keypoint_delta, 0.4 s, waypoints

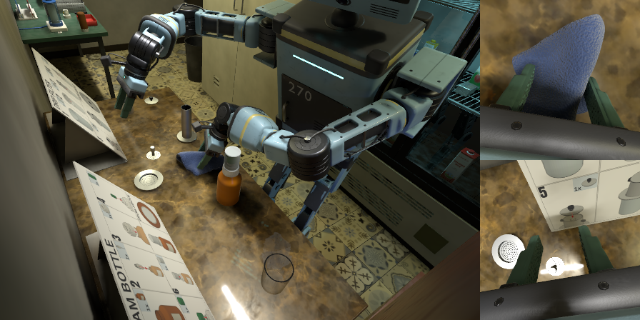R -325 517 757, -39 88 -27, -58 0 82, 45. L -69 670 721, -44 90 -6, -13 0 99, 60. Base. Camera 1524, 7 67 74, 99 -11 0

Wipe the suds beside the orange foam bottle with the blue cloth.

R500500500 L500486500499500500500500500 B500500500
